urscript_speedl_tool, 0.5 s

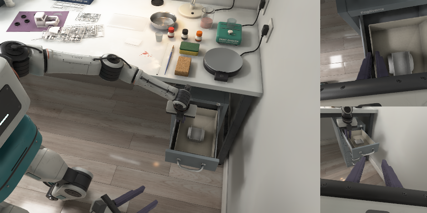R -31 763 269, 65 46 60, 68 -1 -73, 50. L 115 953 718, 8 95 31, 98 -1 -22, 13. Camera 1519, 1 76 64, 100 -1 0

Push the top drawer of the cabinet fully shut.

speedl(in_tool([0.000, 0.000, 0.000, 0.00, 0.00, 0.00]), a=5) # right
rq_move(155) # right
speedl(in_tool([-0.021, 0.001, -0.116, 0.00, 0.02, 0.00]), a=5) # left
rq_move(229) # left
